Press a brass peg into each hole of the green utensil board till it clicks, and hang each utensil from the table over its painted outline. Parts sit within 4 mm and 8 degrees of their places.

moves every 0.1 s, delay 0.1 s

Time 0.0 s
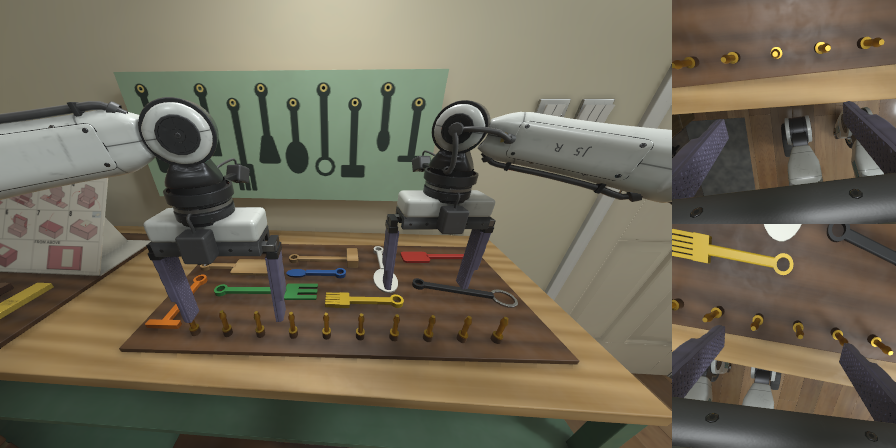C526 R543572327500600500600500501128e602517281 L463572310500600500600500501128e397516277 E499527

hold
R500497500 L500497500
R500490500e500491500 L500490500e500491500
R500482500e500482500 L500482500e500482500
R500477500e500478500 L500477500e500478500
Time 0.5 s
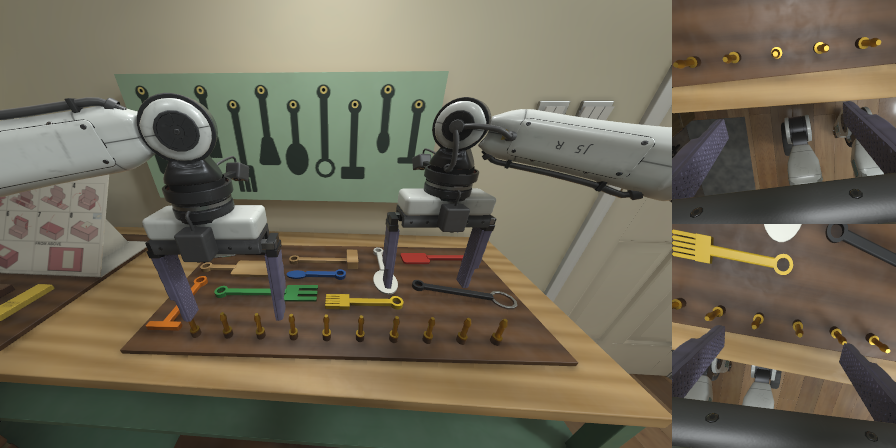C527 R543571327500600500600500501128e602518281 L463571310500600500600500501128e397517277 E499527

R500477500e500478500 L500477500e500478500
R500479500e500479500 L500479500e500479500
R500485500e501482500 L500485500e499482500
hold
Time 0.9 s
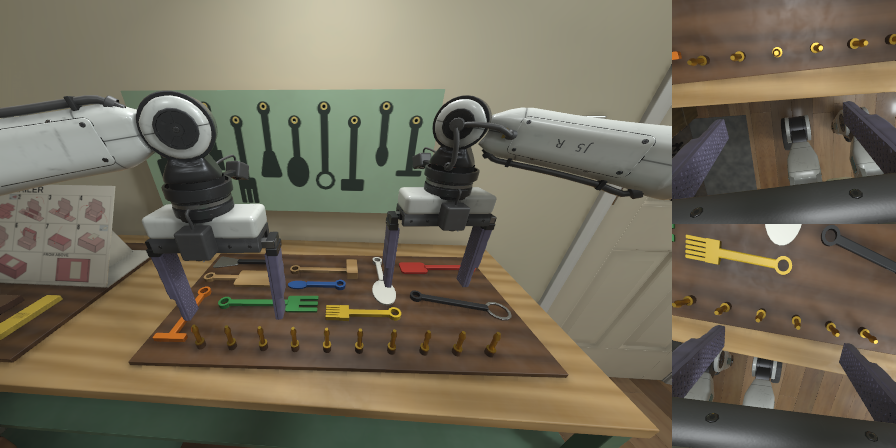C526 R543571327500600500600500501128e602517281 L463571310500600500600500501128e397517277 E499527

R500500500
hold
hold
hold
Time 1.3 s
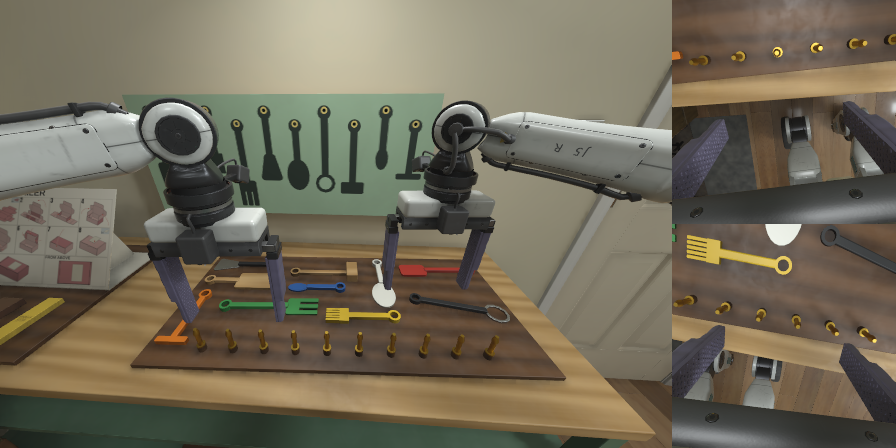C526 R543572327500600500600500500128e602517281 L463572310500600500600500501128e397516277 E499527

B500500501
B500500510
B500500525
B500500542
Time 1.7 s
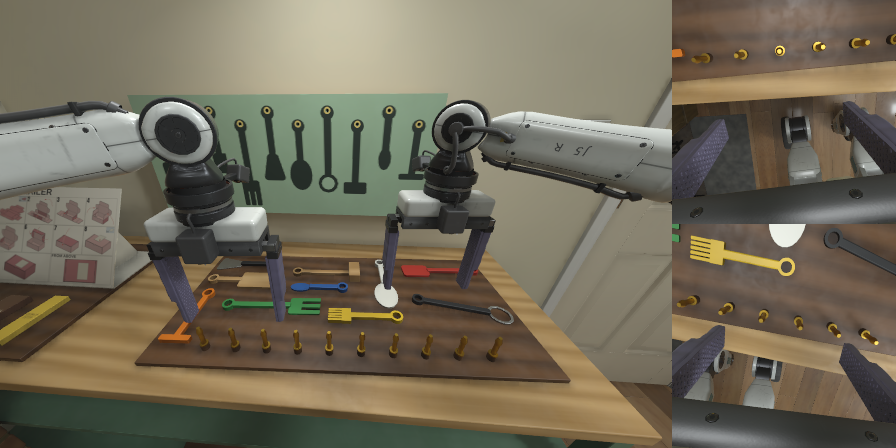C526 R543572327500600500600500501128e602517280 L463572310500600500600500501128e397516278 E499527

R498500500 L498500500 B500500554
B500500562
L499500499 B500500563
B500500558
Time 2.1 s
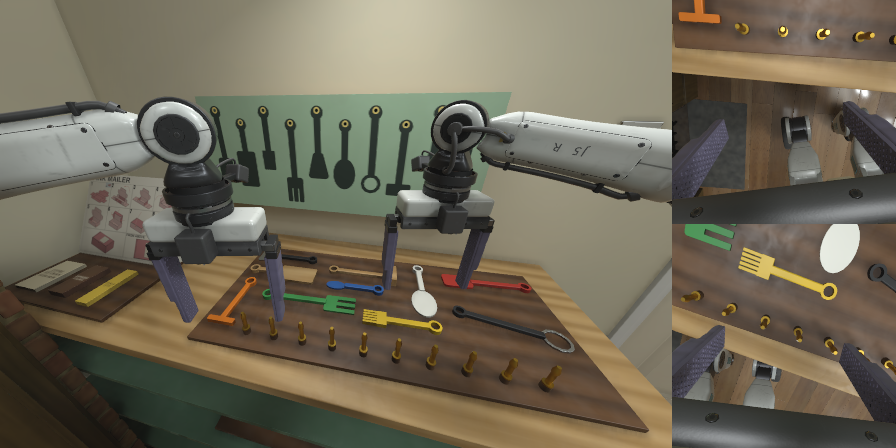C526 R543572327500600500600500501128e602517281 L463572310500600500600500501128e397516276 E499527

B500500548
B500500534
B500500517
R501500500 L502500501 B506500504
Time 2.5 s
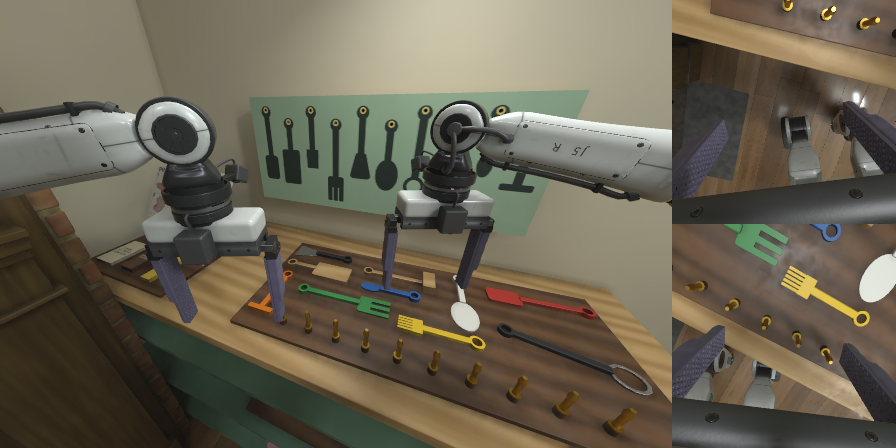C526 R543572327500600500600500501128e602517281 L463572310500600500600500501128e397516277 E499527

R502500500 B520500499
B535500499
B544500499
B544500500
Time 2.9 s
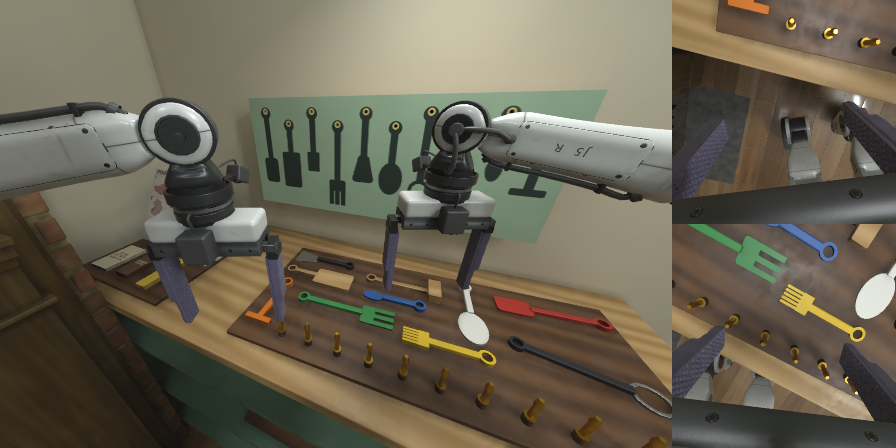C526 R544572327500600500600500501128e602517281 L463572310500600500600500501128e397516277 E499527

L500499499 B536500500
B520500500
B505500496
B498500485
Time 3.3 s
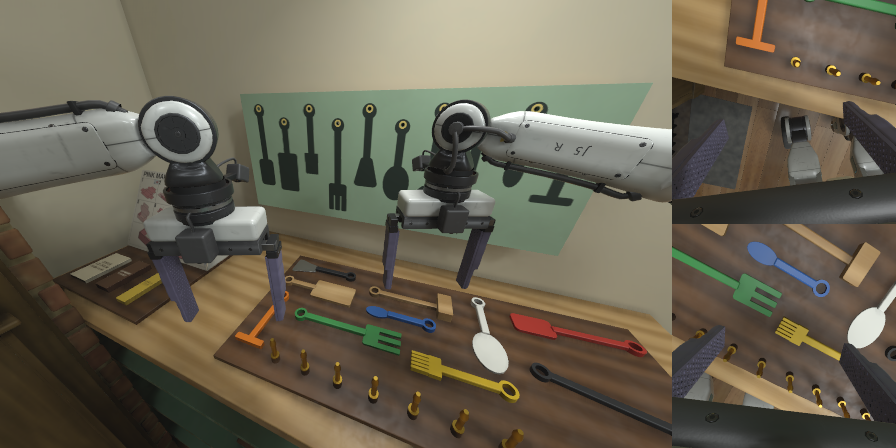C527 R544572327500600499600500501128e602517280 L463572310500600499600500501128e397516276 E499527

B498500469
B500500454
R502501501 L502501501 B500500442
L502500500 B500500435
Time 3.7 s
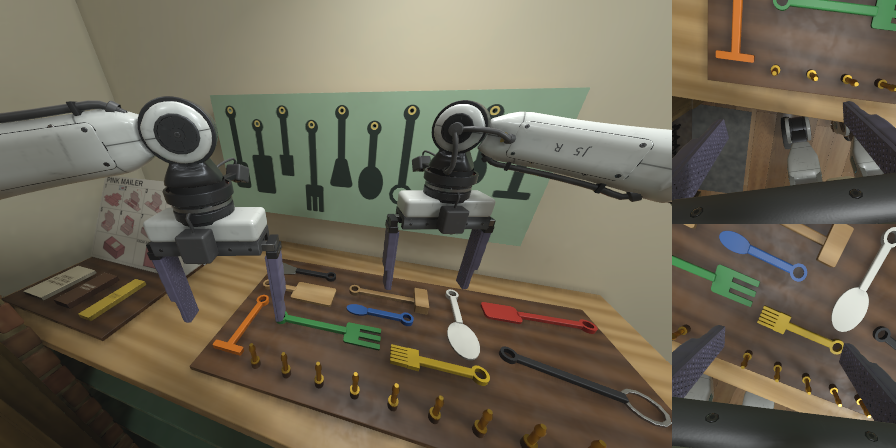C527 R544572327500600500600500500128e600517283 L463572310500600500600500501128e395516274 E499527

R501499499 B500500433
B501500436
B501500442
B500500453
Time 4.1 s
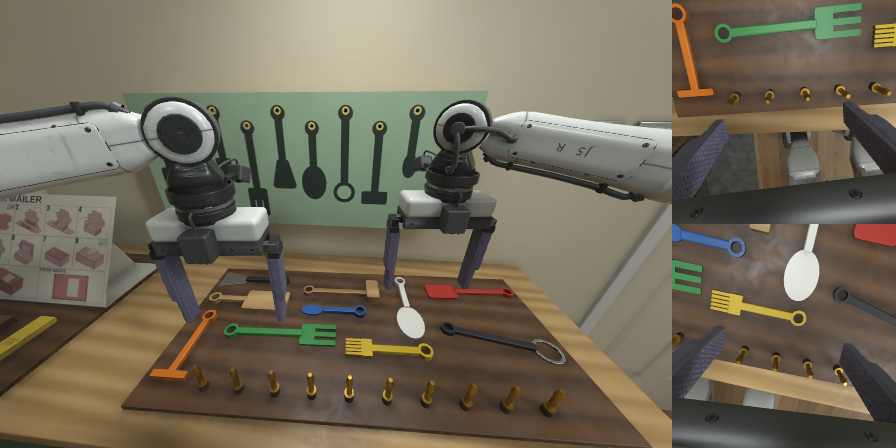C526 R544572327500600500600500501128e602517281 L463572310500600500600500501128e397516277 E499527

B500500467
L499500500 B500500483
R498500500 L498500500
hold
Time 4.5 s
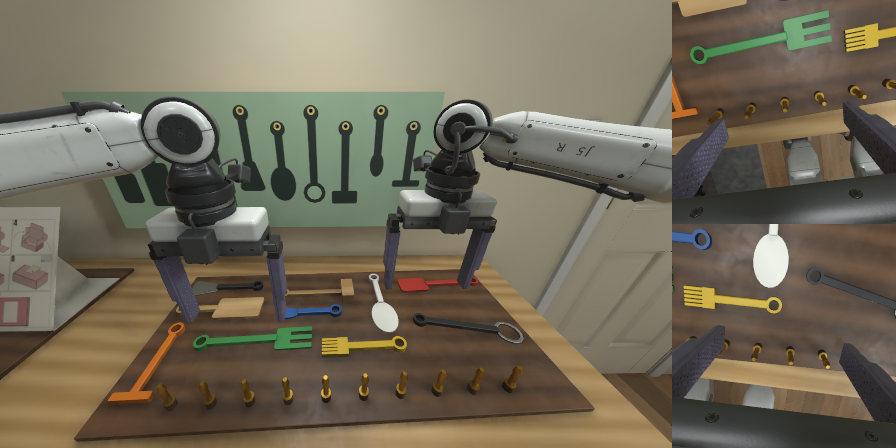C526 R544572327499600500600501501128e602517281 L463572310500600500600500501128e397516277 E499527

R499500500
hold
hold
hold
R508500496500500500460 L511500499500500500460
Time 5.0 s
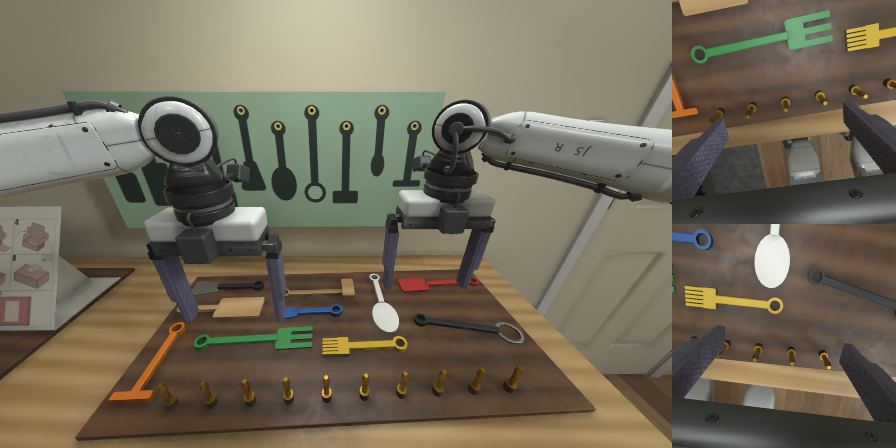C526 R543572327500600500600500501128e602517281 L463572310500600500600500501128e397516277 E499527

R518502491500500500460 L523501498500500500460
R529508487500500500460 L535507496500500500460
R535515485500500500460 L542514496
R536519483500500500460 L544518496500500500460
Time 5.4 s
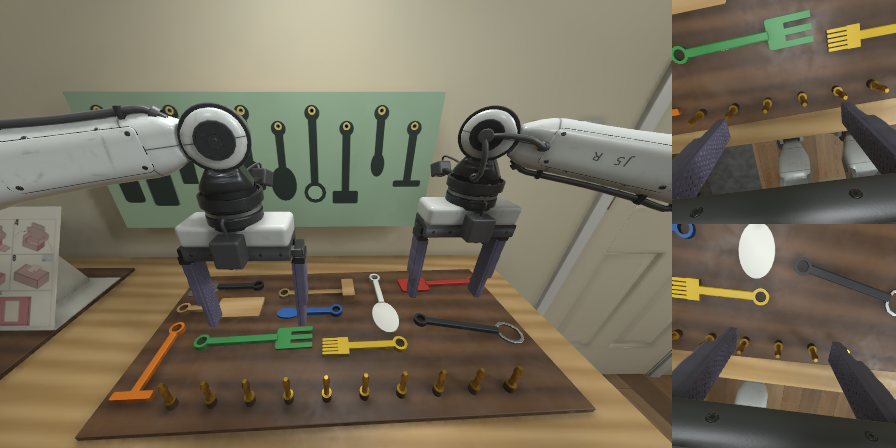C526 R553574323500600500600500500092e609519277 L475574309500600500600500501113e403515281 E499527

R536521483500500500460 L545520496500500500460e535500516
R536522483499500500470 L544522495500500499460
R535524483 L543523495500500499471
R534525484e523514472 L542525496
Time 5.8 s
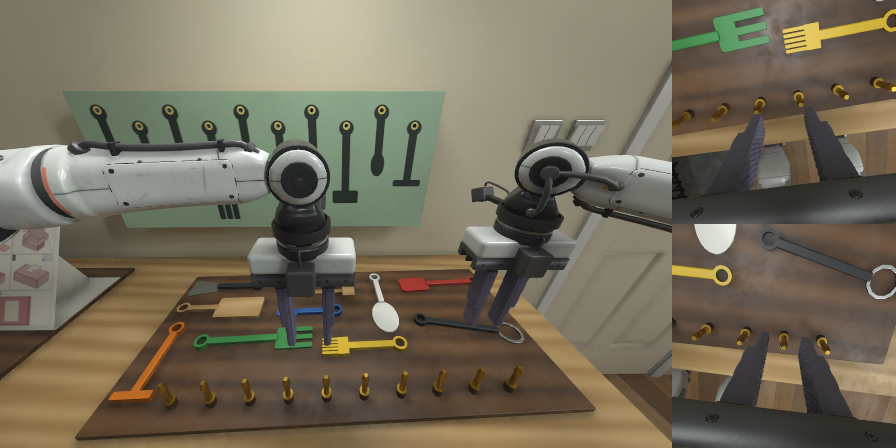C526 R569584315499600500600501500034e622526266 L494583307500600499600500501035e419516289 E499527

R533526485500500499500e520512472 L541526496
R529527486 L538527497
R524526489 L531528497
R515520494 L519522498
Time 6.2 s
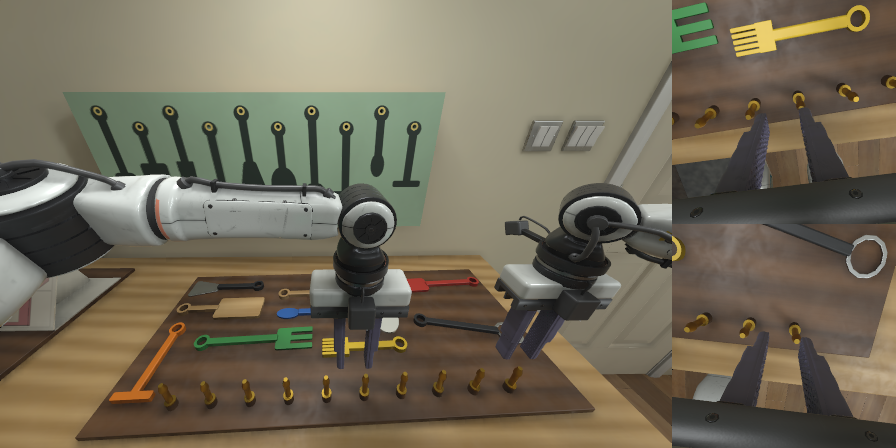C526 R583597308500600500600500500034e633534251 L513597305499600499600501501034e439523294 E499527

R507514497 L509515499
R502507498 L503508500
hold
hold
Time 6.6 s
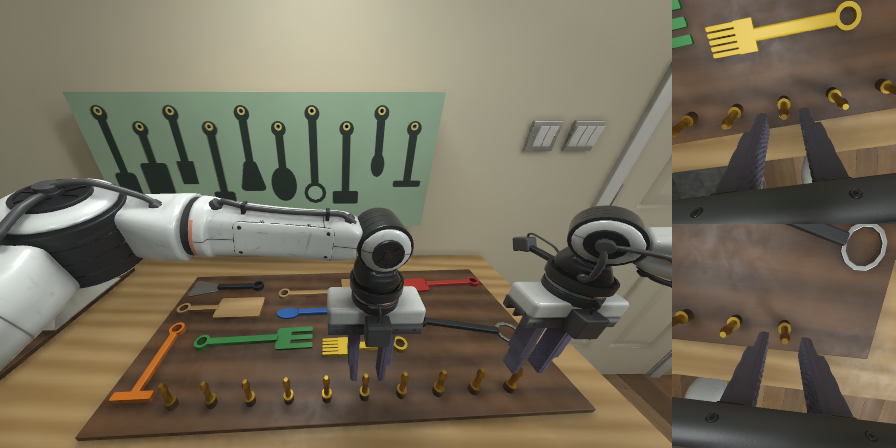C526 R585601307500600500600500501034e634536249 L515601304500600500600500501034e442525295 E499527

hold
R500510501 L500510501501500500500
R501520502 L500521501
R501525501 L500526500e502510502
R500525500 L499525500
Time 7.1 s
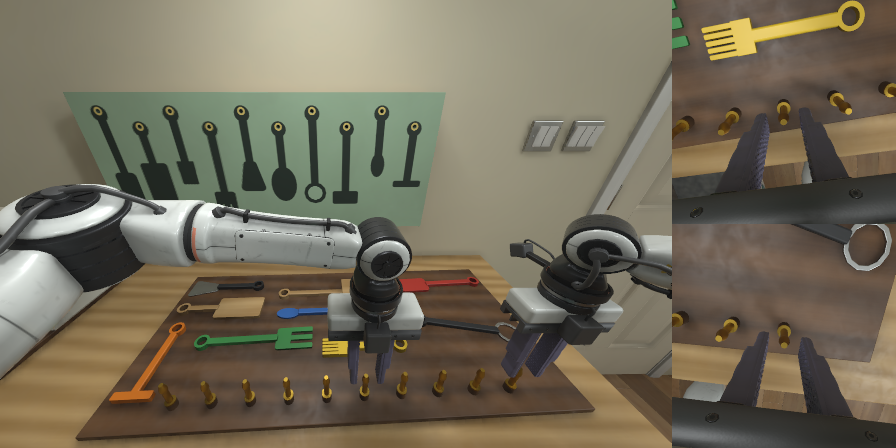C526 R586605307500600500600500500034e634537250 L516605305500600500600500501034e442527295 E499527

R500520500 L499519500
R500513500 L500513500
R500507500 L500507500
hold
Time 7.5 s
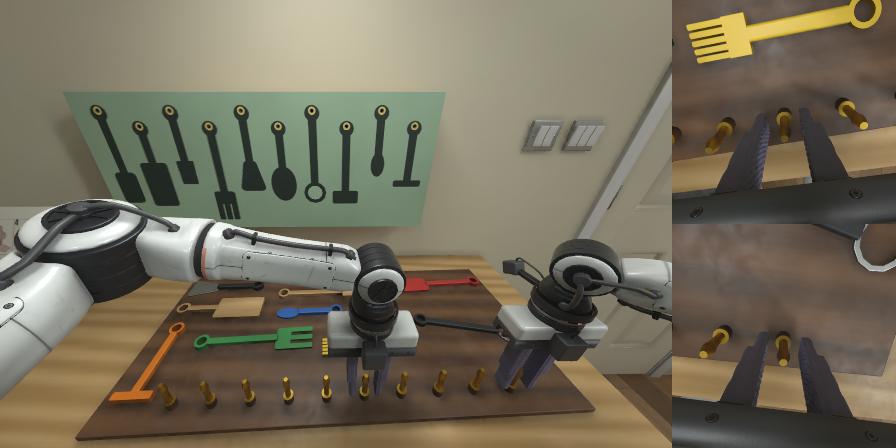C526 R586614307500600500600500501034e634539250 L515614305500600500600500501034e442531296 E499527

L500500500
R500500500500500500466 L500500500500500500466
hold
hold
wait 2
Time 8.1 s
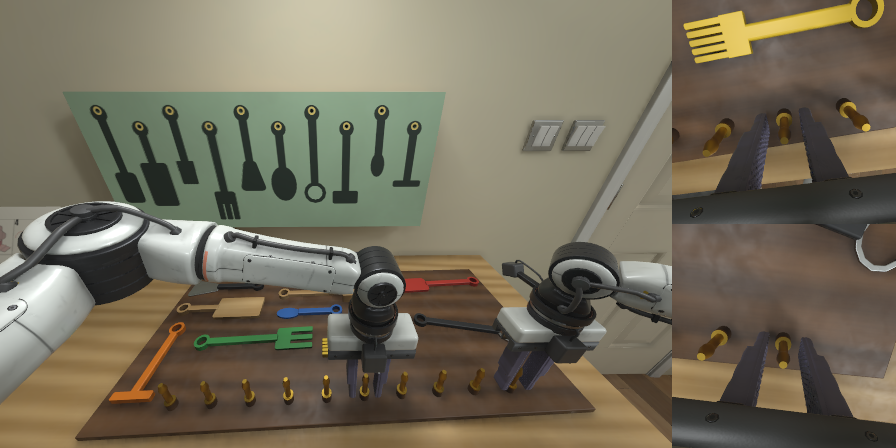C526 R586615307500600500600500500025e634539250 L515615305500600500600500501026e442531296 E499527

hold
R500498500 L500498500
R500489500 L500489500
R499478501 L500478501
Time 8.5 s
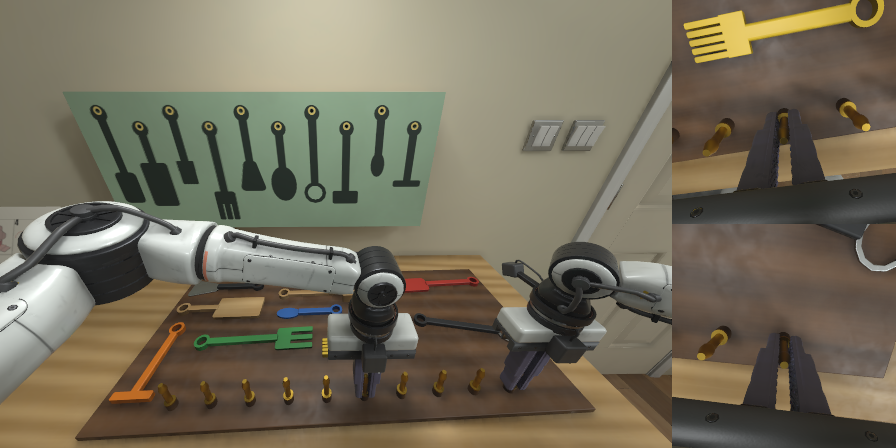C526 R586615307500600500600500500011e634539250 L515615305500600500600500501011e442531296 E499527

R497467506503500500500 L496466506502500500500
R495459512506500500500e499487500 L492458513506500500500e491474494
R492456519511500500500e499486500 L488456520511500500500e487469491
R489457525516500500500e499489499 L484457526516500501500e484468489
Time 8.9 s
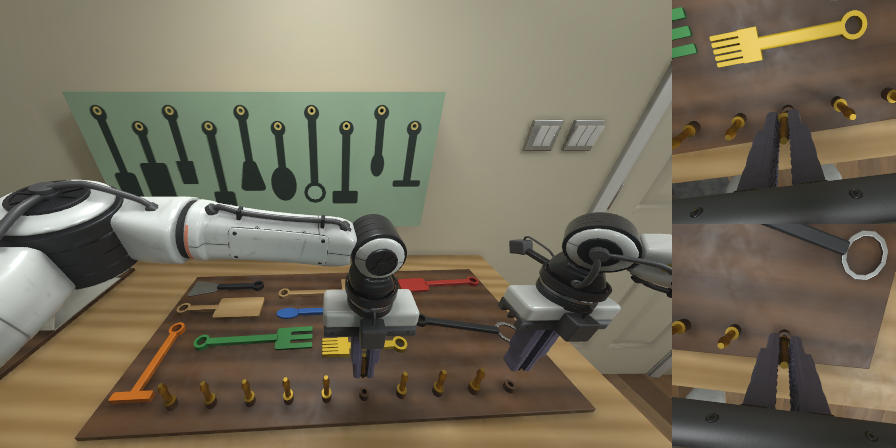C526 R584598311500600507600500500011e633534250 L513598309500600507600500501011e438520293 E499527

R487459528518500500500e499491500 L482458529518500501500
R487460530519500501500e498491501 L481459531519500501500
R487460532519499501500 L481461532519500500500
R487461532519500500500 L481461533519500500500
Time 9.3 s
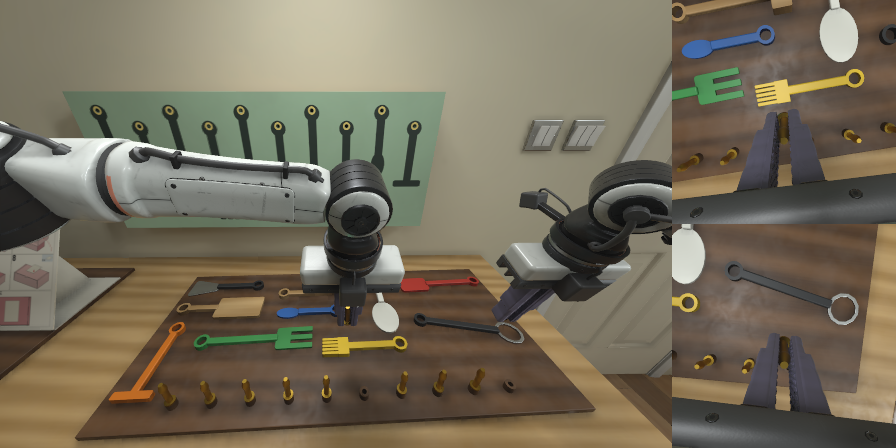C526 R579582322500595530600500500011e633531250 L506582320500595531600500501011e432511289 E499527

R486462532519500500500 L480462533519500501500
R486461533520500500500 L479462533519500501500
R487462533520500500500 L480462533519500500500
R486462533519500501500 L480462534520500500500e483489487
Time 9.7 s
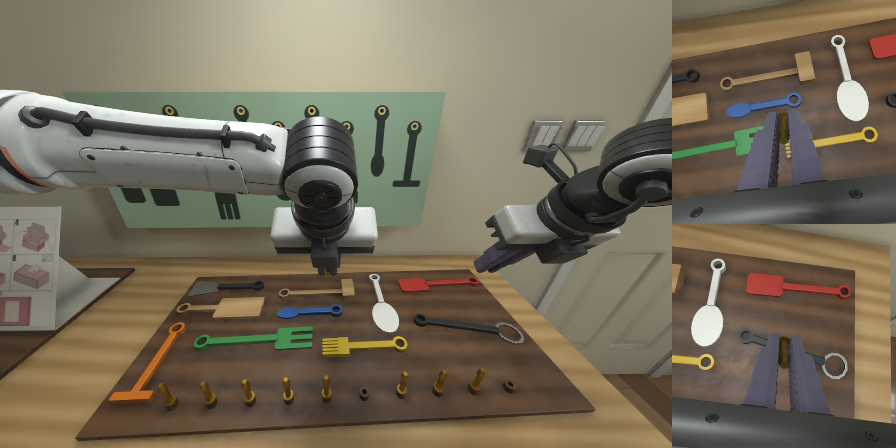C526 R573563338500580560600500500011e630527254 L496563337500580560600500500011e421503283 E499527

R485462533519500501500 L479462534520500500500e484490487
R486462533520500500500 L479462534519500500500
R486462533520500500500e493493509 L479462534519500501500
R486463533519499500500 L479462535519500501500
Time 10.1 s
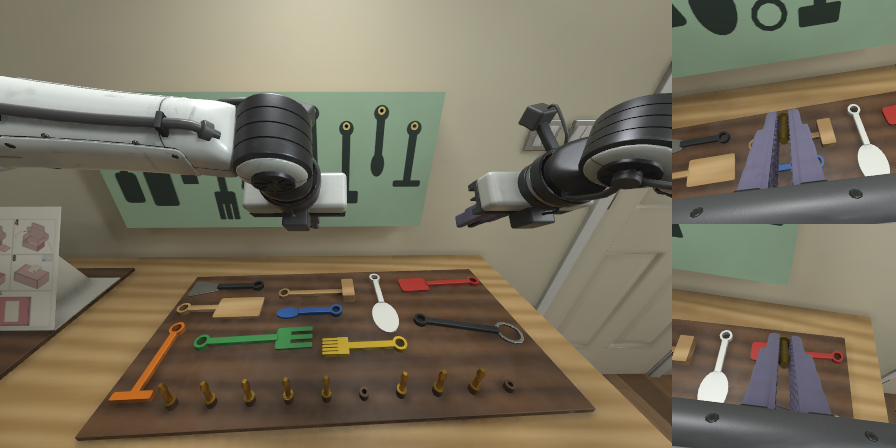C526 R567548351500563578600500500011e627525258 L488548350500562578600500500011e416501279 E499527

R486462533519499500500 L480462534520500500500
R486463533519500501500 L480463534520500500500e487503495
R486463534520500501500 L480464535519500500500e489504497
R486464534520500500500 L480463535519500500500e490506499
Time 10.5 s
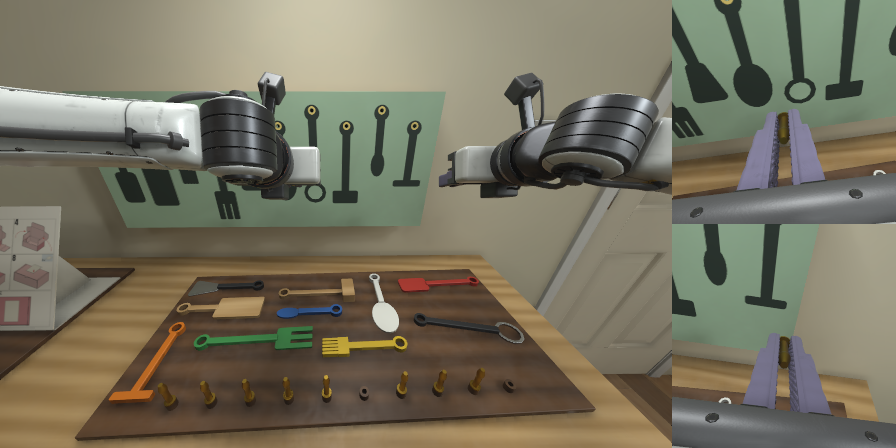C526 R560529368499534594600500501011e622522266 L478529367500533594600500500011e408502276 E499527

R487465535519500500500 L480464536519500500500e492509502
R487466536518500500500 L481466537519500500500e495511504
R489470537515500500500 L482471537515500500500e499510506
R491476535511500500500 L486477534510500500500e503508507
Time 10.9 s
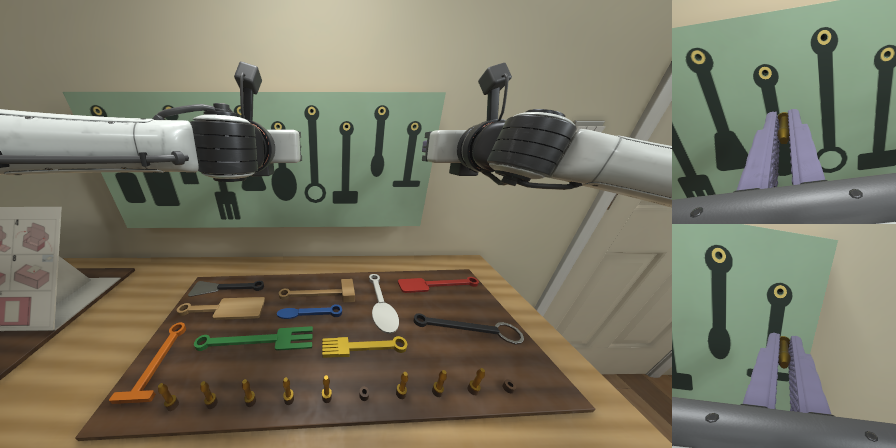C526 R555516382499510599600500501011e616523272 L471515382499509600600500501011e406505277 E499527

R495485525506500500500 L492486524505500500500
R498494514 L498494514
R500498506
L501499501
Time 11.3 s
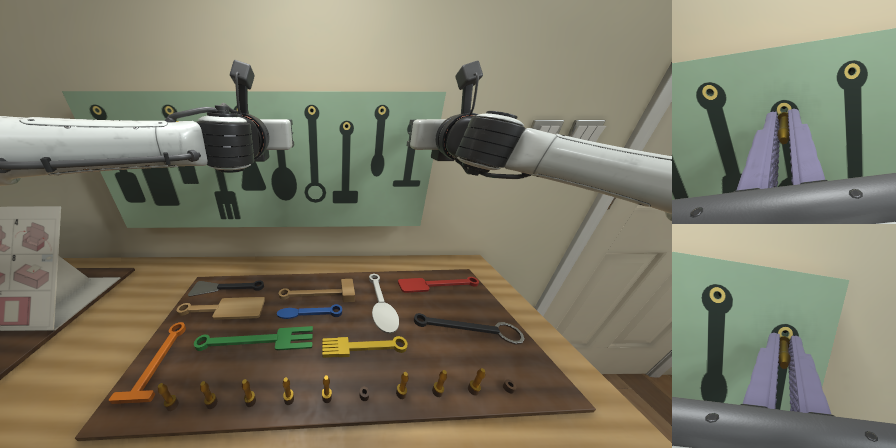C527 R552509393499500600600500501011e609523278 L466509393499500600600500501011e408507279 E499527

L500500500
hold
hold
R501499502 L500500502
R501499504500501500500 L499500504501499500500
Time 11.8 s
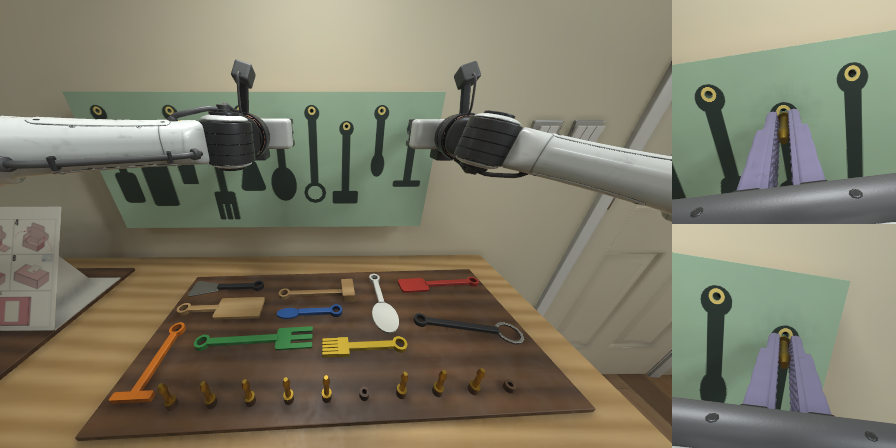C526 R552509394499500600600500501011e609523279 L467509393499500600600500501011e408507279 E499527

R501499505 L499500505
R501499505501501500500 L499500505
R501500505 L500499505
R500500505 L500500505
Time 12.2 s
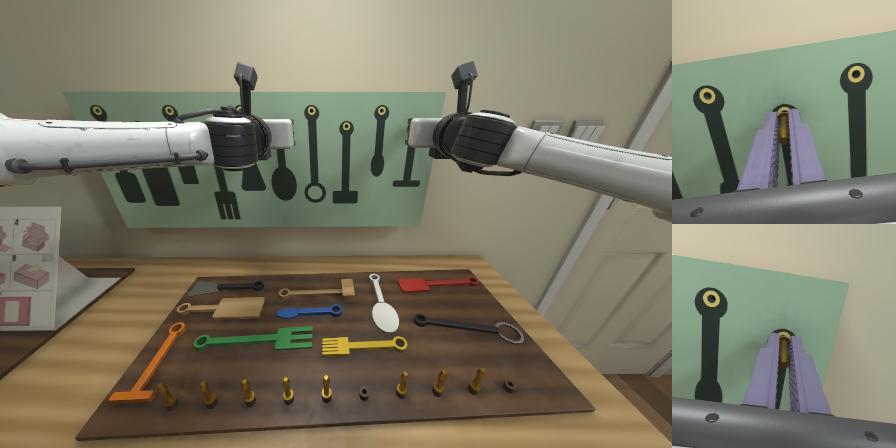C526 R553508396501499600600499499011e608523279 L466509396499499600600500501011e409508280 E499527

R499500506 L500500506
R500500506 L500500506
L500499504
hold
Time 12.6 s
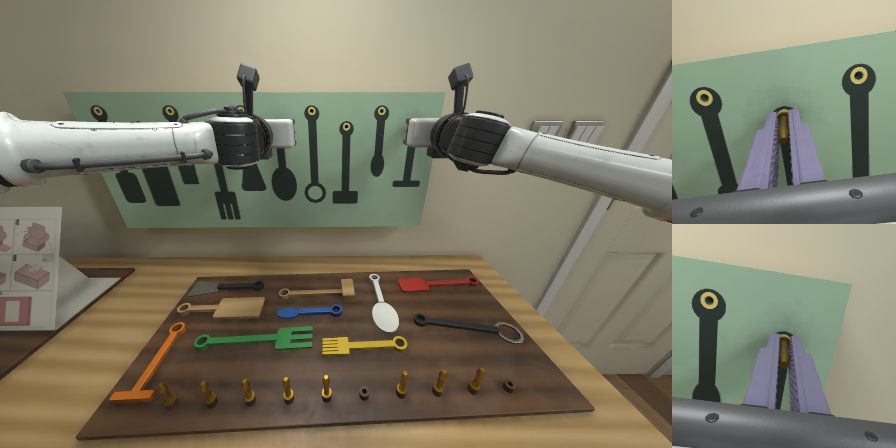C526 R553508398501499600600499499011e606523281 L466509398499499600600500501011e410509282 E499527

hold
R500502508 L500501508
R500503513 L500502513
R500504514 L500504514
R500505516 L499506517
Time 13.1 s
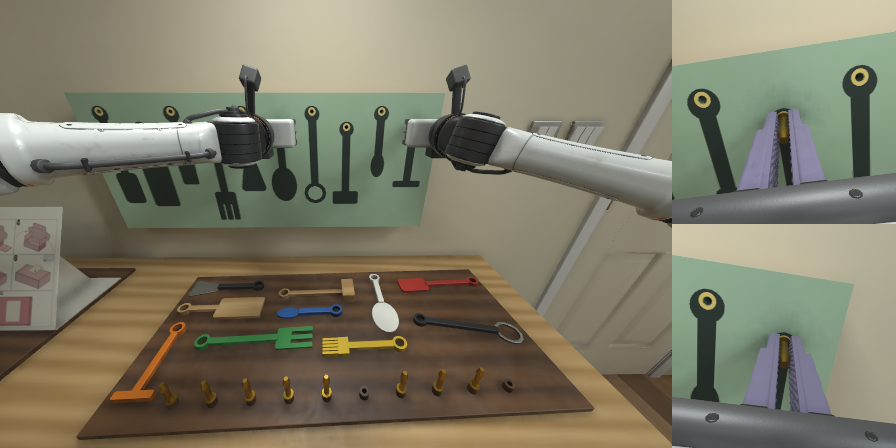C526 R553508401501499600600500499011e605524283 L467508400498499600600500502011e412510284 E499527

R501506515 L499506516e507500503
R501505512 L499506512
R501503506 L499504506
R501501499 L499502499
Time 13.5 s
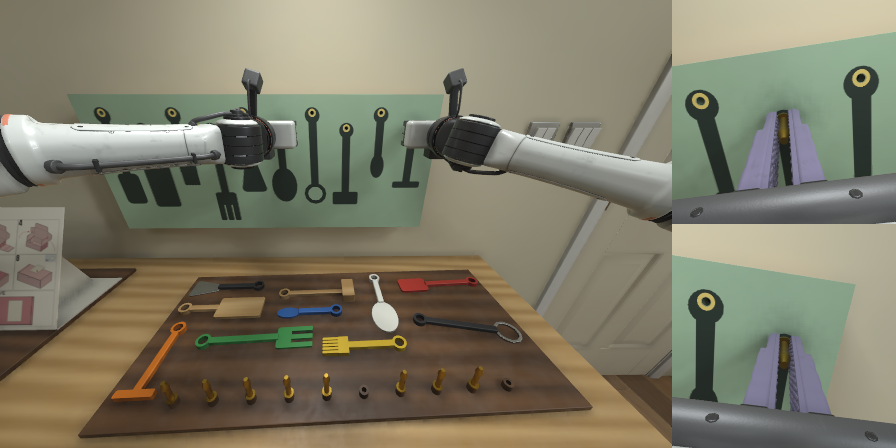C526 R553508402501499600600500499011e604524284 L467508401499498600600500501011e412509284 E499527

R501501497 L499501497
R501500496 L499501497
L499500497
hold
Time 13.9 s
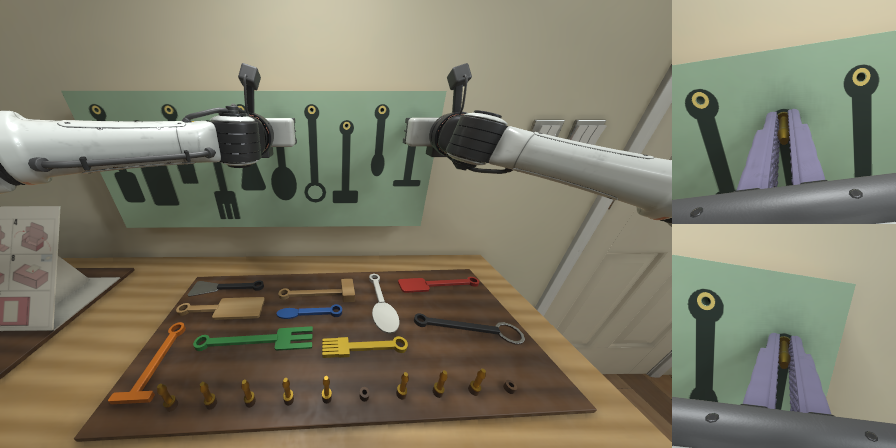C527 R553508400500499600600499500011e606523281 L467508399499499600600500501011e411509281 E499527

hold
R501500496499501501523 L499500497500499500523
hold
R500500496500500500500
hold
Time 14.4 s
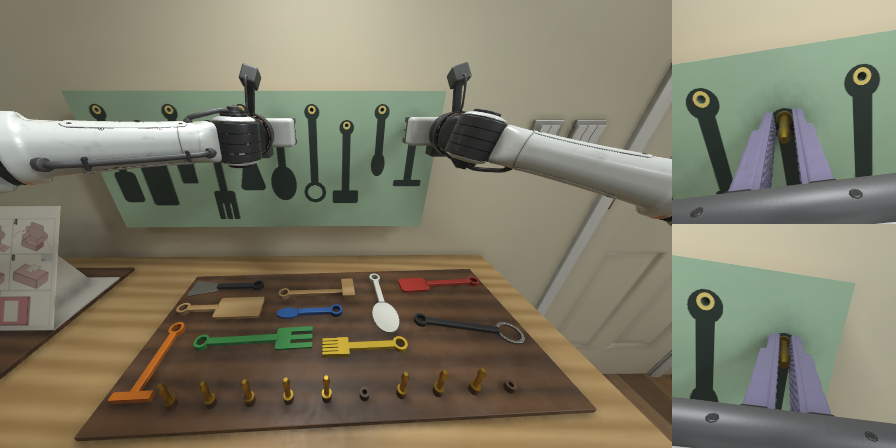C527 R553508400501499600600500499028e606523281 L466509399498499600600500502034e411509282 E499527

L500499499
hold
R500500493 L500500493
R501500480 L500500480
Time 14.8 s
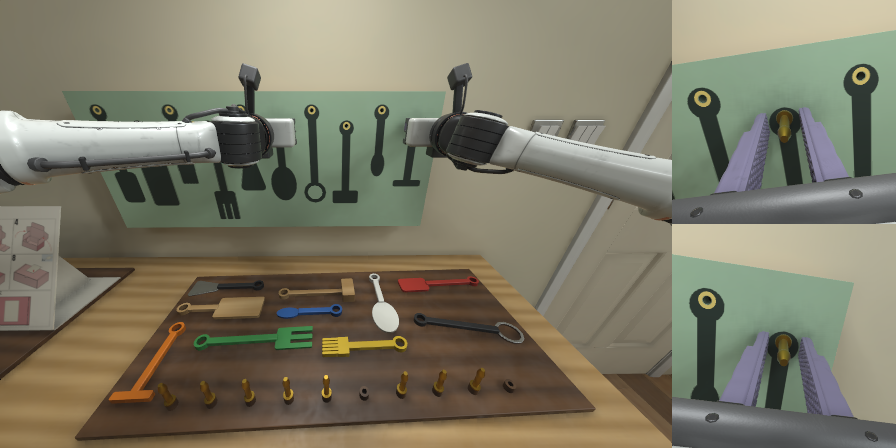C527 R553508398501500600600500499034e606523280 L466509398498499600600500502034e410508281 E499527

R502503467499500500500 L502503466499500500500e485493488
R503510457497500500500 L505510456497500500500e484492486
R504519455493500500500 L508520455493500500500e488492487
R505528460487500500500 L511529460487500500500e495491490
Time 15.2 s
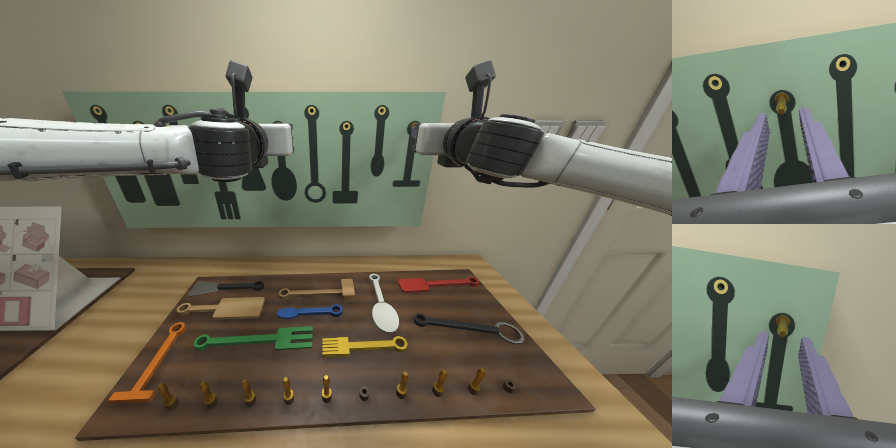C526 R554512383501503600600500499034e613523275 L468512383498502600600500502034e405506277 E499527

R506534466482500500500 L512534465482500500500e500491494
R506536469480500500500 L513536467480500500500e503491496
R506536470480500500500 L513536469480500499500e506492498
R507535470480500500500 L514536469480500499500e507493500
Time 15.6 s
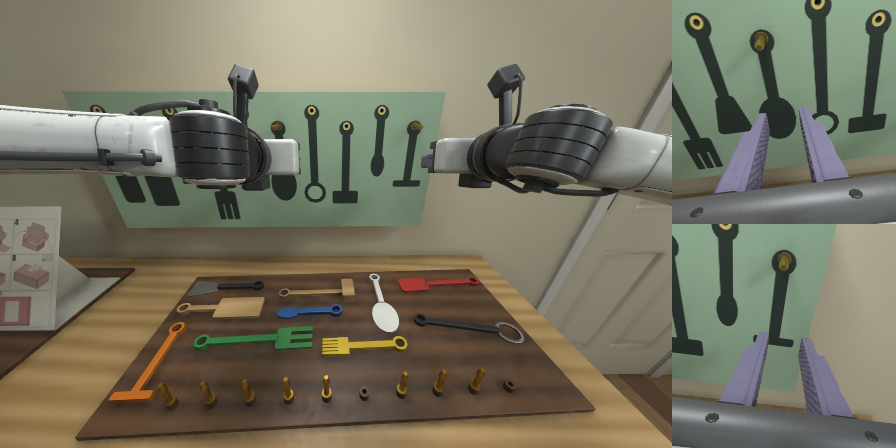C526 R556526368500528596600500500034e620522268 L473526367499528596600500501034e404503274 E499527

R507536470480500499500 L513536469480500500500e508495502
R506536470481500499500 L513535469481500500500e508497503
R506536470481500500500 L513535469481500500500e509499504
R506535470481501500500 L512536469480500500500e509501506
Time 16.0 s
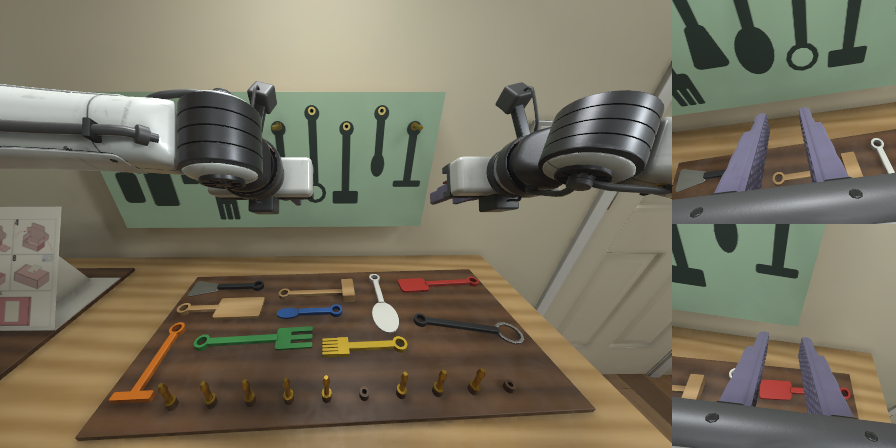C526 R559544353500557582600500500034e623522263 L479544351499557582600500501034e408500275 E499527

R506534470480500500500 L513536469480500500500e510502507
R506535470480500500500 L513535470481500499500e510503508
R507535470481500500500 L513535469481500499500
R506535469481500500500 L512535469480500500500
